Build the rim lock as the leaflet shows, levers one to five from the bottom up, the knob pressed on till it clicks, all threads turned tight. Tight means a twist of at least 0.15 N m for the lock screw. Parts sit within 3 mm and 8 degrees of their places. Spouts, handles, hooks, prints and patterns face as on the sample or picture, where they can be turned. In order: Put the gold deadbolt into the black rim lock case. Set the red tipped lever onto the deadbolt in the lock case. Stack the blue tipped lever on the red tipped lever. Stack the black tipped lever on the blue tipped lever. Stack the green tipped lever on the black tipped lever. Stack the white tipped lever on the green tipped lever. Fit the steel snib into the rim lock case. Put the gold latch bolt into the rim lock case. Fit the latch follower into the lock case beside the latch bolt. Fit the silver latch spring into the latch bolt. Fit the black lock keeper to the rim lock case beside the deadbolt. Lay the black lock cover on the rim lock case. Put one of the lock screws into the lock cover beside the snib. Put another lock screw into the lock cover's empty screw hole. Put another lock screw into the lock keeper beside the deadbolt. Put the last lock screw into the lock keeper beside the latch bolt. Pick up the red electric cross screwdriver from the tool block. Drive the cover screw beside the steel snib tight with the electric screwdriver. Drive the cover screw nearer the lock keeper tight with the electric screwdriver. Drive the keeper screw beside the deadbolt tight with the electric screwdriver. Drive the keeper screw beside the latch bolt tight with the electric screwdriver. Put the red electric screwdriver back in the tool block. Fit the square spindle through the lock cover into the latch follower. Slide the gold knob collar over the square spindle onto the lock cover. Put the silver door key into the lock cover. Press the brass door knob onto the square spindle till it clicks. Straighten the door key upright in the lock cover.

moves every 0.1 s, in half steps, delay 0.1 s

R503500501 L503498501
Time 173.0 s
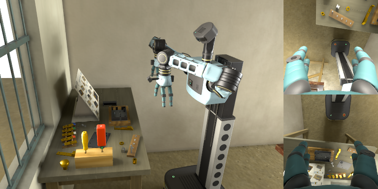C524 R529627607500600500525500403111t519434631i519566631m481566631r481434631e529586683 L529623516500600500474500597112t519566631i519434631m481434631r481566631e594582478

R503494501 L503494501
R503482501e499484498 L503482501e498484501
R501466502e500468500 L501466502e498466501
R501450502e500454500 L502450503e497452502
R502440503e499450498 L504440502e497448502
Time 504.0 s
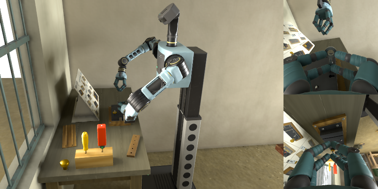C524 R460668651492582443599500486000t518494631i519507630m481505630r481492630e523593723 L474681615483504598597517516015t519515607i519484608m481493609r481507609e498624509

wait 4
L503504493
L503506491
L502508492
L501508494
L499508498t500490494m500514487
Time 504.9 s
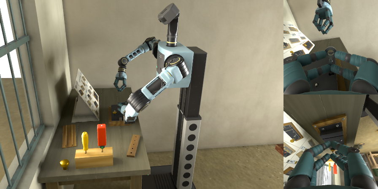C524 R460668651492582443599500486000t518494631i519507630m481505630r481492630e523593723 L474682614483504598597517516015t519515607i519484608m481493609r481507609e498625509

L500506500
L499506503
L501506502
L501506502
L502506499
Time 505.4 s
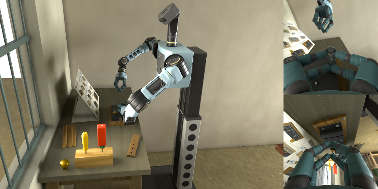C524 R460668651492582443599500486000t518494631i519507630m481505630r481492630e523593723 L473684615483504598597517516015t519516608i519485608m481494609r481507609e498626511

hold
hold
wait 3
L502502499
L501504497t500492495i500513490m500511490r500490492
Lt500497498i500505497m500504497r500496497
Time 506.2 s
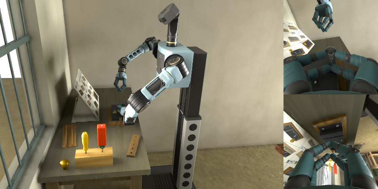C524 R460668651492582443599500486000t518494631i519507630m481505630r481492630e523593723 L473685615483504598597517516015t519516608i519485607m481494609r481507609e498626511

Lt500501500i500499500m500499500r500501500
Lt500503500i500497500m500497500r500504500
Lt500504500i500496500m500496500
Lt500501500i500499500m500490500r500510500
Rr500504499 Lt500499501i500501501
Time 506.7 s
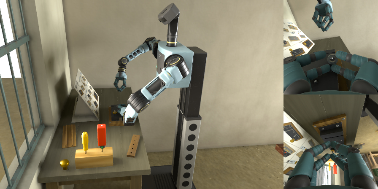C524 R460668651492582443599500486000t518494631i519507630m481505630r481492630e523593723 L473685614483504598597517516021t519519608i519482608m481490609r481510609e498626511

hold
L503498498
L507492496i500500501
L509484492t500504500i500496501m500496500r500504500
L509472485
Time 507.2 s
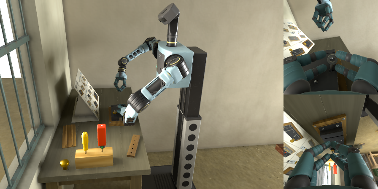C524 R460668651492582443599500486000t518494631i519507630m481505630r481492631e523593723 L473685614483504598597517516018t519517609i519483609m481483609r481518609e499626510

L509460477
L506450470r500501500
L504446466
L501456473
L501470480
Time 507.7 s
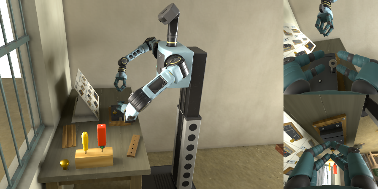C524 R460668651492582443599500486000t518494631i519507630m481505630r481492631e523593723 L474675609483505598597517516026t519521609i519479609m481479609r481521609e500619501

L501484490
L502492496
hold
Rr500503499
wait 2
L501498497496500501500
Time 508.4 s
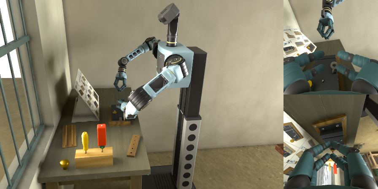C524 R460668651492582443599500486000t518494631i519507630m481505630r481492631e523593723 L474673607483504598597517516026t519521609i519479609m481479609r481521609e500617500

Ri500496499 L501498494489500498500
L500496493476500496500
L501494490463500495500
L498490489450500492500
Rr500503498 L497490485439500490500
